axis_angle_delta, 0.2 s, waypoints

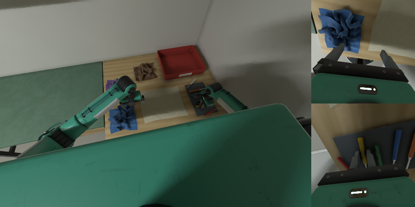R 442 -438 21, 0 0 -100, 100 -1 0, 21. L 478 45 150, -1 0 -100, 0 -100 0, 110. Base. Head -12 62. Camera 117 -15 832, 45 -10 -89, -21 -98 0

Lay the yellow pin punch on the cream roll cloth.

right position: 0.0 0.0 0.0; gripper: 1.6
left position: 0.0 0.0 0.0
base: 0.0 0.0 0.0
